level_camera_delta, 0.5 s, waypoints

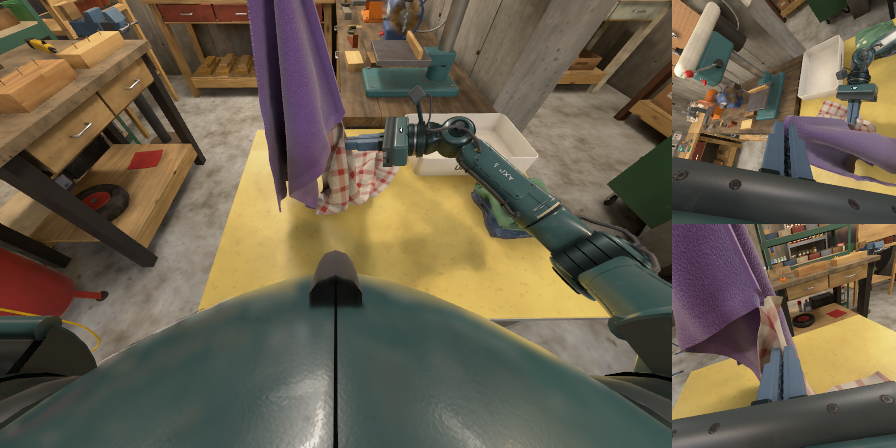R 33 306 440, -96 19 19, 20 0 98, 2. L -88 -39 396, 63 49 60, -1 78 -63, 3. Base. Head 0 54. Camera 1323, 0 81 58, 100 0 0

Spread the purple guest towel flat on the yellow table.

R498492499499500497498 L498491498502500497497 B500500500 E500500
